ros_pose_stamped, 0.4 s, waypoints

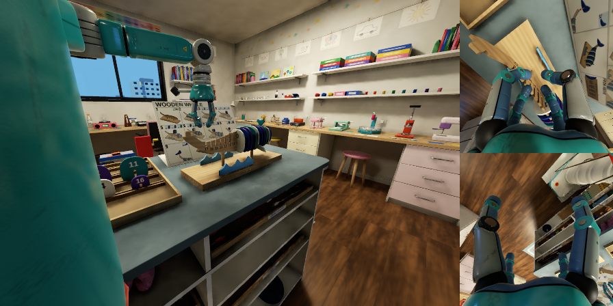R 372 -196 1179, 0 0 -100, 0 100 0, 126, tips 0 -73 123, 72 0 123, 0 72 123, -72 0 123. L 405 564 1026, 1 2 -100, -29 96 2, 26, tips 0 19 123, 19 0 123, 0 -20 123, -20 0 123. Base. Head 52 17. Camera 135 73 1088, 59 75 -30, 78 -62 0
right_pose: {position: {x: 0.3716, y: -0.1960, z: 1.1789}, orientation: {x: 0.000, y: -1.000, z: -0.001, w: 0.002}}
right_gripper: {position: 0.1261}
right_thumb: {thumb_x: 0.0000, thumb_y: -0.0726, thumb_z: 0.1232}
right_index: {index_x: 0.0724, index_y: 0.0000, index_z: 0.1233}
right_middle: {middle_x: 0.0000, middle_y: 0.0724, middle_z: 0.1233}
right_ring: {ring_x: -0.0724, ring_y: 0.0000, ring_z: 0.1233}
left_pose: {position: {x: 0.4046, y: 0.5638, z: 1.0261}, orientation: {x: -0.146, y: 0.989, z: 0.008, w: 0.006}}
left_gripper: {position: 0.0256}
left_thumb: {thumb_x: 0.0000, thumb_y: 0.0194, thumb_z: 0.1229}
left_index: {index_x: 0.0192, index_y: 0.0000, index_z: 0.1228}
left_middle: {middle_x: 0.0000, middle_y: -0.0196, middle_z: 0.1231}
left_ring: {ring_x: -0.0196, ring_y: 0.0000, ring_z: 0.1232}
base: {forward: 0.0000, left: 0.0000, turn_left: 0.000}
head: {pan: 0.901, tilt: 0.302}

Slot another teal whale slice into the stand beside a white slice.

right_pose: {position: {x: 0.3715, y: -0.1960, z: 1.1789}, orientation: {x: 0.000, y: -1.000, z: -0.001, w: 0.001}}
left_pose: {position: {x: 0.2926, y: 0.5959, z: 1.0094}, orientation: {x: 0.122, y: 0.992, z: 0.003, w: 0.001}}
left_gripper: {position: 0.0253}
left_thumb: {thumb_x: 0.0000, thumb_y: 0.0197, thumb_z: 0.1228}
left_index: {index_x: 0.0196, index_y: 0.0000, index_z: 0.1228}
left_middle: {middle_x: 0.0000, middle_y: -0.0192, middle_z: 0.1230}
left_ring: {ring_x: -0.0201, ring_y: 0.0000, ring_z: 0.1231}
base: {forward: 0.0002, left: 0.0000, turn_left: 0.000}
